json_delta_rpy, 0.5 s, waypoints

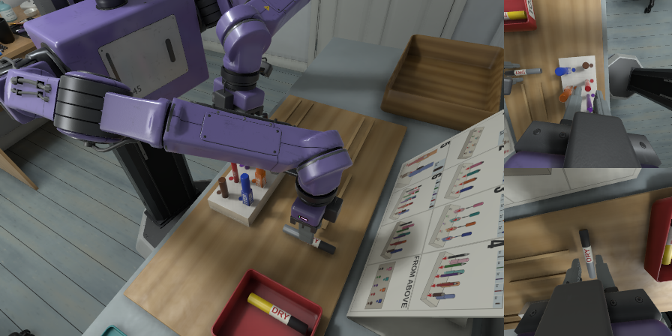R 615 -24 61, 0 0 -100, 20 -98 0, 29. L 403 -10 174, -2 -26 -97, -100 7 0, 25. Base. Camera 773 -312 610, -49 46 -74, 74 67 -7

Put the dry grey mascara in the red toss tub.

{"right": {"position": {"x": 0.1, "y": -0.8, "z": -33.6}, "rotation": {"roll": 0.0, "pitch": 0.0, "yaw": -0.4}}, "left": {"position": {"x": 0.2, "y": -0.1, "z": -0.1}}, "base": {"forward": 0.1, "left": 0.0, "turn_left": 0.0}}
